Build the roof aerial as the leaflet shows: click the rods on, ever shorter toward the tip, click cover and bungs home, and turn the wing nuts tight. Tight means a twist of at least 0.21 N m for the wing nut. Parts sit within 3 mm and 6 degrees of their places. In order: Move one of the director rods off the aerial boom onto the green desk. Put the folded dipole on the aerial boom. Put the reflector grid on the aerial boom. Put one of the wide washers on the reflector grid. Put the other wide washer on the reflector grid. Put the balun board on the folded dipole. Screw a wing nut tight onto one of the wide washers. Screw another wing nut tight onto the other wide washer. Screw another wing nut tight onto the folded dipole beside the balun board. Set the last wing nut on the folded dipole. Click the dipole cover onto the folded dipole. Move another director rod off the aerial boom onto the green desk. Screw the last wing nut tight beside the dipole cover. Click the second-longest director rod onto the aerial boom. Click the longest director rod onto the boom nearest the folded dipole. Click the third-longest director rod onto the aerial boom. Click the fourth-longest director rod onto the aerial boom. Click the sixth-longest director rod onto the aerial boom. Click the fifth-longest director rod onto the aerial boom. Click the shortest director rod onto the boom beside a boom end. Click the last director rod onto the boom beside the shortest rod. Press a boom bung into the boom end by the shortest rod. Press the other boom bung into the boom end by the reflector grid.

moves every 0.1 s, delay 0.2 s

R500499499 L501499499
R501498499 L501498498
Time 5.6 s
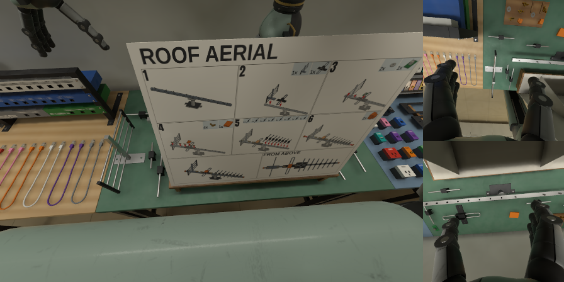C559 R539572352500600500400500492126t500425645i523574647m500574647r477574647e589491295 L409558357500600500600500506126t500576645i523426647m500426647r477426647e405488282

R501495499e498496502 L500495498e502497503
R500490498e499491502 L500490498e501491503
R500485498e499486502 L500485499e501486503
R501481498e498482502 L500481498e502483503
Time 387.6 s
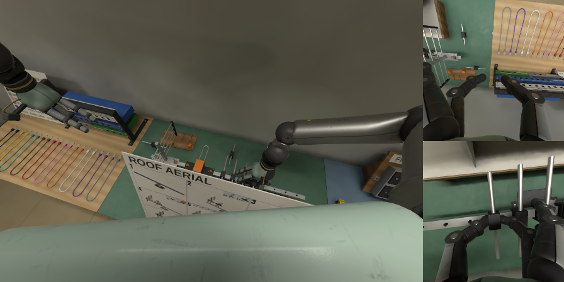C559 R549679303488598483405493530014t500485642i523579645m500517645r477587641e618570300 L373610337500600500404500527026t500523644i523398629m500479647r477398629e363527265

R500497497
R500497497
hold
hold
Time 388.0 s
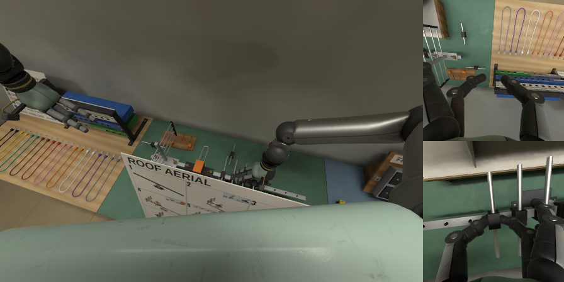C559 R549678302488598483405494530015t500484643i523579645m500516646r477587641e618570298 L373610336500600500404500528026t500523644i523398629m500479647r477398629e363526264

R500498497t500524488i500499500m500461477
Rt500509497m500485495
Rt500499500i500501500m500500501
R500499497i500501500
Rt500500499m500500499
R500498498t500500499m500500499
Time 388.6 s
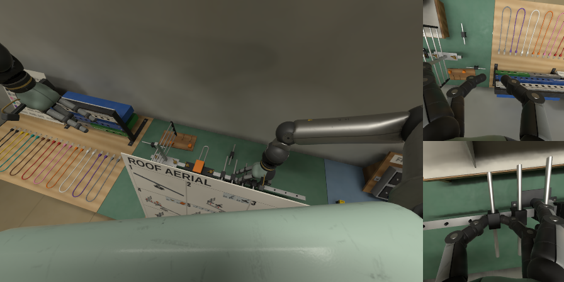C559 R549678302488598483405493530017t500483643i523578645m500517647r477587641e619570298 L373610336500600500404500527026t500523644i523398629m500479647r477398629e363526264

R501492500t500499500m500500499
R502486503t500499500m500500499
R500482509500498500500
R497482515500494500500i500507497m500501500r500505497
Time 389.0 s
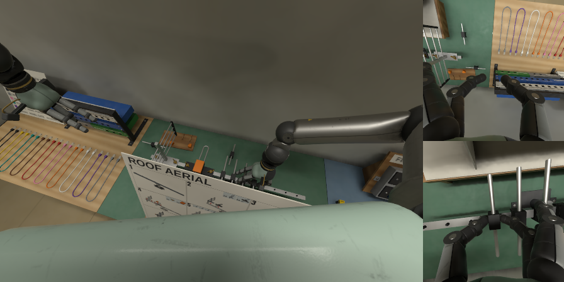C559 R549677302488598483405494530020t500481643i523579645m500519646r477587642e619569299 L373610336500600500404500527026t500523644i523398629m500479647r477398629e363527264

R494488520501485500500t500498501i500514492m500502500r500508494e484489518
R492494521502476500500t500496502i500514492m500504501r500511492
R491498520502468500500t500492502i500512492m500506501r500510492
R491499518502463500500t500493501i500510492r500509493
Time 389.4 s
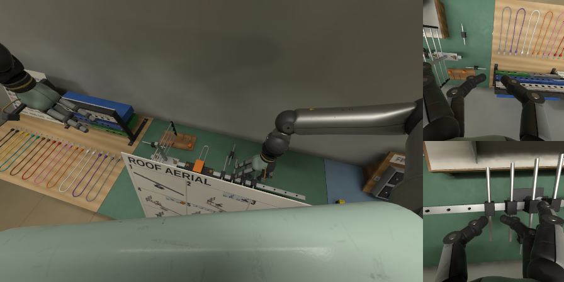C559 R548671308490598482402493519021t500481643i523585642m500520646r477590639e616565302 L373610336500600500404500527026t500523644i523398629m500479647r477398629e363527265

R492500517503462500500i500508494r500506495
R493501516503461500500t500497500i500506494m500502500e471493520
R493501516503461501500i500504496e474491517
R493501516502461502500
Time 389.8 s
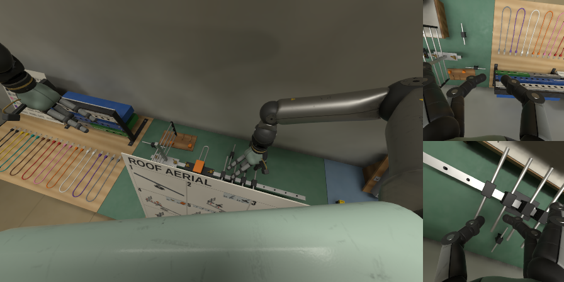C559 R544670316499598483406494467033t500474645i523598633m500525647r477601631e605563311 L373610336500600500404500527026t500523644i523398629m500479647r477398629e363527264

R493502516502461502500
R493503515502461502500
R493502516502461503500
R494502516501461503500e483491508
